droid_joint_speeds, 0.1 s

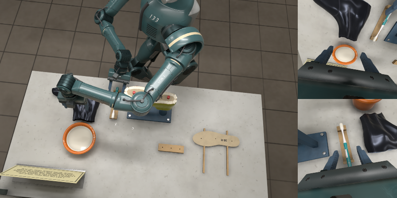R joints 47 2 -81 104 -160 77 31, 368 168 65, 43 46 -77, 84 -51 17, 56. L joints 88 33 -82 74 -99 97 -79, 571 218 191, 5 7 -100, -88 48 -1, 85. Torso joints 400. Base. Camera 472 712 1346, -18 -32 -93, -91 40 4

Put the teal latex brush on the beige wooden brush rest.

[-0.04, 0.28, 0.25, 0.72, 0.02, 0.36, 0.30, 0.12, 0.00, -0.01, 0.00, -0.01, 0.00, 0.00, 0.00, 0.22, 0.000, 0.000, 0.000, 0.00]
